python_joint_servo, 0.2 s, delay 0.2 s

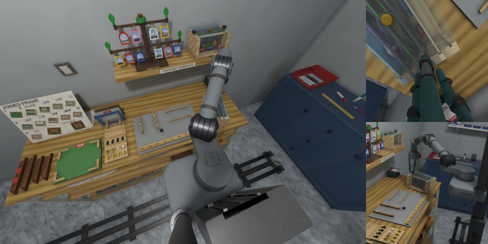R joints 8 31 61 56 -21 74 129, 597 -330 161, 0 0 -100, 16 99 0, 35. Torso joints 864. Camera 5 146 864, 51 -18 -84, -34 -94 0
arm.servo_j([0.134, 0.546, 1.060, 0.984, -0.364, 1.295, 2.259])
arm.gripper.move(0.035)
torso.move(0.864)

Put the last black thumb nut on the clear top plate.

arm.servo_j([0.142, 0.534, 1.010, 0.992, -0.380, 1.345, 2.229])
arm.gripper.move(0.039)
